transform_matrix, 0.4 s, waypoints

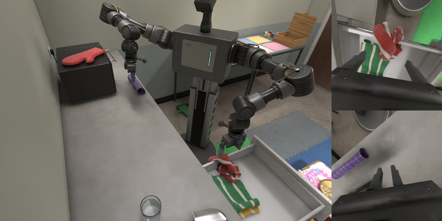R 358 -331 1111, 0 0 -100, 82 57 0, 24. L 475 356 945, 0 1 -100, -83 56 1, 110. Camera 1209 396 1739, -68 -39 -63, -50 87 0
right matrix: -0.570 0.821 -0.002 0.358 0.821 0.570 0.002 -0.331 0.003 -0.001 -1.000 1.111; gripper: 0.024
left matrix: -0.562 -0.827 -0.003 0.475 -0.827 0.562 0.005 0.356 -0.002 0.006 -1.000 0.945; gripper: 0.110

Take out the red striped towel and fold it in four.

right matrix: -0.570 0.821 -0.002 0.357 0.821 0.570 0.002 -0.331 0.003 -0.001 -1.000 1.111
left matrix: -0.561 -0.828 0.000 0.473 -0.828 0.561 0.005 0.353 -0.004 0.002 -1.000 0.830
